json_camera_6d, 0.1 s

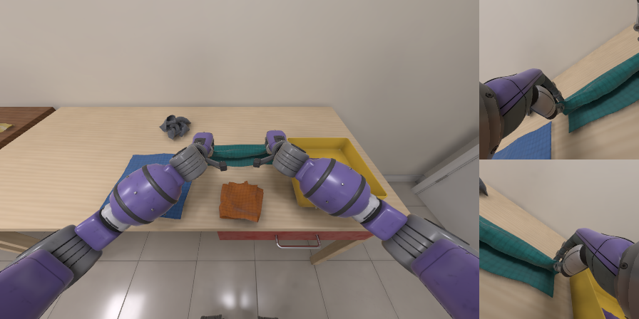R 113 -41 621, 0 30 95, 0 -95 30, 0, tips 16 44 122, 21 57 125, 4 54 124, -12 51 121. L -111 -32 609, 0 30 96, 1 96 -30, 0, tips 15 -43 121, 20 -58 124, 4 -57 124, -12 -55 122. Base. Head 0 48. Camera 1292, 0 -67 -74
{"right": {"position": [0.113, -0.041, 0.621], "rotation": [-1.000, -0.001, 0.001, 0.001, -0.955, 0.298], "gripper": 0.000, "thumb": [0.016, 0.044, 0.122], "index": [0.021, 0.057, 0.125], "middle": [0.004, 0.054, 0.124], "ring": [-0.012, 0.051, 0.121]}, "left": {"position": [-0.111, -0.032, 0.609], "rotation": [1.000, -0.005, 0.006, 0.007, 0.955, -0.296], "gripper": 0.000, "thumb": [0.015, -0.043, 0.121], "index": [0.020, -0.058, 0.124], "middle": [0.004, -0.057, 0.124], "ring": [-0.012, -0.055, 0.122]}, "base": [0.000, 0.000, 0.000], "head": [0.002, 0.837]}

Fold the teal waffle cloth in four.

{"right": {"position": [0.113, -0.038, 0.618], "rotation": [-1.000, -0.001, 0.001, 0.001, -0.958, 0.285], "gripper": 0.000, "thumb": [0.017, 0.053, 0.119], "index": [0.021, 0.049, 0.122], "middle": [0.004, 0.052, 0.123], "ring": [-0.012, 0.051, 0.121]}, "left": {"position": [-0.110, -0.028, 0.607], "rotation": [1.000, -0.005, 0.006, 0.007, 0.959, -0.283], "gripper": 0.000, "thumb": [0.016, -0.049, 0.119], "index": [0.020, -0.052, 0.122], "middle": [0.004, -0.057, 0.124], "ring": [-0.012, -0.055, 0.122]}, "base": [0.000, 0.000, 0.000], "head": [0.002, 0.837]}
